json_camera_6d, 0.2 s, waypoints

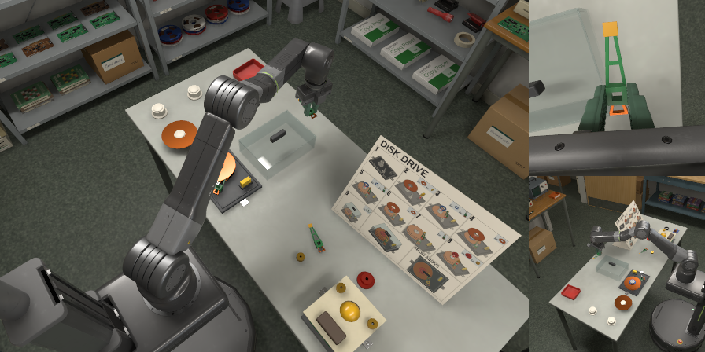R 159 -225 1283, 0 52 85, 87 -42 26, 22. Base. Camera 1100, 1 -53 -85
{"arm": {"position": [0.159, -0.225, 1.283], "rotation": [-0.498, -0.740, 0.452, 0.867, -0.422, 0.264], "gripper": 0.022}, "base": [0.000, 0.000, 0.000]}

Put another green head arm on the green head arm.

{"arm": {"position": [0.115, -0.212, 1.240], "rotation": [-0.372, -0.793, 0.483, 0.928, -0.311, 0.205], "gripper": 0.000}, "base": [0.000, 0.000, 0.000]}
